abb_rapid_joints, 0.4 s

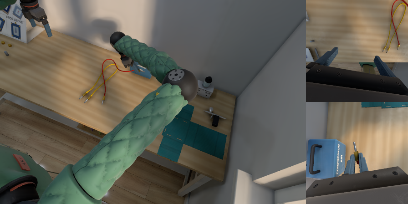R joints 104 13 -114 88 -95 90 -43, 847 13 141, 21 -43 -88, -90 -45 0, 13. L joints 68 72 -46 117 94 -113 44, 628 462 306, 0 0 -100, 0 -100 0, 110. Torso joints 623. Base. Camera 211 -423 952, 51 24 -82, 56 -82 11
T_ROB_R: MoveAbsJ [104.4,13.0,-114.3,88.1,-95.5,90.5,-43.4], vmax, fine, tool0;
T_ROB_R: g_MoveTo 12.5;
T_ROB_L: MoveAbsJ [67.6,71.7,-45.9,117.4,94.0,-113.1,43.7], vmax, fine, tool0;
T_ROB_L: g_MoveTo 110.0;
Set_torso [623.2];
Set_base [0.0,0.0,0.0];

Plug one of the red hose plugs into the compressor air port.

T_ROB_R: MoveAbsJ [103.4,19.4,-115.6,98.9,-110.7,73.5,-72.4], vmax, fine, tool0;
T_ROB_R: g_MoveTo 0.0;
T_ROB_L: MoveAbsJ [67.5,71.8,-46.0,117.3,93.9,-112.9,43.6], vmax, fine, tool0;
Set_torso [624.1];
